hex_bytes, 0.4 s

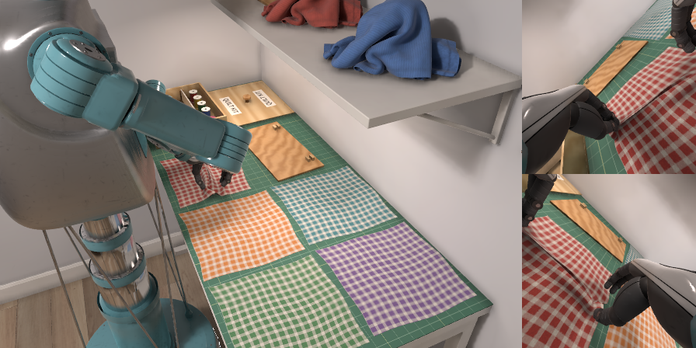R -166 747 978, 0 100 0, 94 0 33, 42, tips 15 18 124, 21 75 125, 4 75 125. L -227 745 1165, 0 100 1, -93 0 -37, 0, tips 14 -43 123, 21 -47 125, 6 -45 124. Base. Camera 1587, -2 59 80, 100 4 0

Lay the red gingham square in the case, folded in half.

80380589C800800800908800800800800800800800800800800800800800800800FFF800800800800800800800800800800800800
